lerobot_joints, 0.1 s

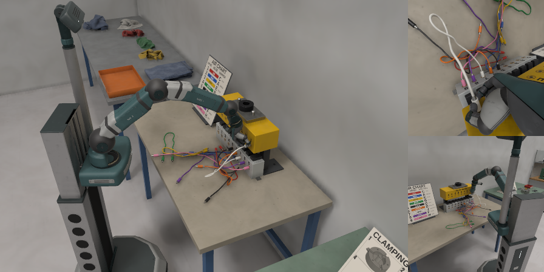R joints -14 45 74 39 -122, 732 129 1012, 70 -35 -62, -33 62 -72, 2, tips 20 35 106, 18 58 108, 7 46 62. Torso joints 669. Base. Camera 516 -1315 2060, 0 83 -56, 100 0 -1
{"j1.pos": -13.9, "j2.pos": 44.7, "j3.pos": 74.4, "j4.pos": 39.2, "j5.pos": -122.1, "grip.pos": 2, "thumb_x.pos": 19.7, "thumb_y.pos": 34.5, "thumb_z.pos": 105.7, "index_x.pos": 18.5, "index_y.pos": 57.5, "index_z.pos": 107.9, "middle_x.pos": 6.7, "middle_y.pos": 45.7, "middle_z.pos": 62.1, "t1.pos": 669.1, "forward.pos": 0.0, "left.pos": 0.0, "turn_left.pos": 0.0}

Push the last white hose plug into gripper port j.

{"j1.pos": -14.1, "j2.pos": 46.5, "j3.pos": 70.9, "j4.pos": 40.7, "j5.pos": -122.0, "grip.pos": 0, "thumb_x.pos": 20.6, "thumb_y.pos": 53.5, "thumb_z.pos": 95.8, "index_x.pos": 23.4, "index_y.pos": 36.9, "index_z.pos": 92.0, "middle_x.pos": 6.8, "middle_y.pos": 45.7, "middle_z.pos": 62.2, "t1.pos": 669.2, "forward.pos": -0.1, "left.pos": 0.0, "turn_left.pos": 0.0}
